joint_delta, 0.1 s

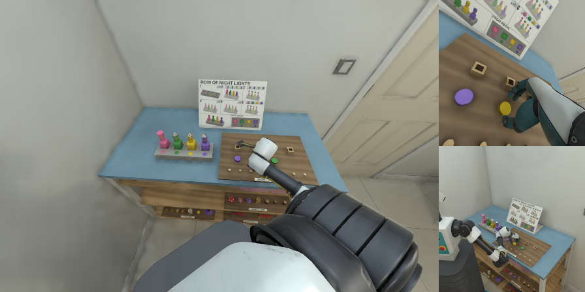R joints -17 41 113 4 -76 69, 354 -464 44, 0 0 -100, 64 -77 0, 42, tips 15 18 124, 24 75 126, 6 75 125, -10 40 66, -22 39 59. Torso joints 440. Base. Head -32 49. Camera 57 -46 680, 56 -34 -76, -52 -85 0

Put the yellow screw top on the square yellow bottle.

R502492493495506495499t500500500i500500500m500500500r500500500l500500500 B500500500
